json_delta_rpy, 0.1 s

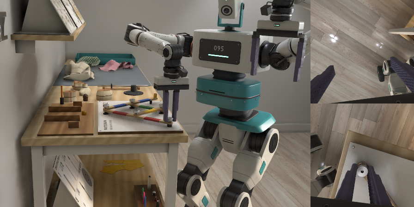R 438 -25 47, 0 0 -100, 85 -53 0, 24. L 426 370 273, 0 0 -100, 0 -100 0, 128. Base. Camera 1542 821 452, -74 -62 -24, -65 76 3

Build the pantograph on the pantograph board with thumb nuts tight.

{"right": {"position": {"x": 0.0, "y": 0.5, "z": 0.0}, "rotation": {"roll": 0.0, "pitch": 0.0, "yaw": -11.3}, "grip": 0.00}}
